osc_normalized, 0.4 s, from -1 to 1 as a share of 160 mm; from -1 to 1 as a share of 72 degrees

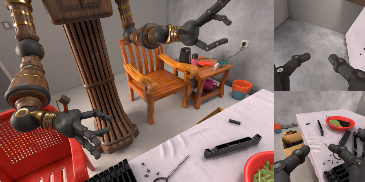R 653 -95 213, 39 89 -24, 92 -37 10, 36, tips 0 -28 144, 23 100 131, 0 26 146, -23 100 131. L 681 352 414, 90 43 7, 15 -16 -98, 36, tips 0 28 145, 23 -99 132, 0 -26 146, -23 -99 132. Camera 990 -112 528, -78 32 -54, 44 89 -11

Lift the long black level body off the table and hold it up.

[0.034, 0.068, -0.046, -0.009, 0.016, 0.008, 0.42, 0.000, 0.000, 0.000, 0.000, 0.000, 0.000, 0.000, 0.000, 0.000, 0.000, 0.000, 0.000, 0.301, -0.170, 0.008, -0.426, -0.099, 0.124, 0.43, 0.000, 0.000, 0.000, 0.000, 0.000, 0.000, 0.000, 0.000, 0.000, 0.000, 0.000, 0.000]
